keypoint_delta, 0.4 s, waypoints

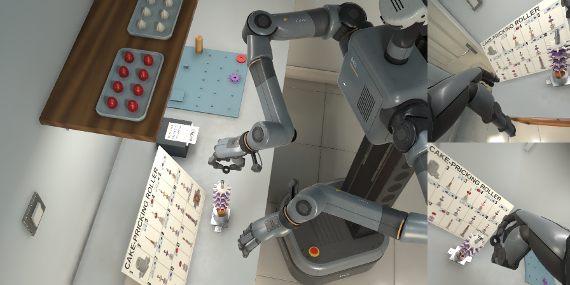R 50 1353 816, -1 100 -1, -96 0 28, 7, tips 17 28 108, 25 60 109, 6 44 65, -13 42 58. L 151 1389 600, -1 100 -1, 96 1 28, 96, tips 17 13 122, 29 -106 123, 6 -107 125, -18 -107 121. Base. Camera 2437, 1 83 56, 100 -1 0

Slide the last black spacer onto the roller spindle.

R498501493492500501506500496t501504498i499497499m500500502r500499501 L500500500 B500500500
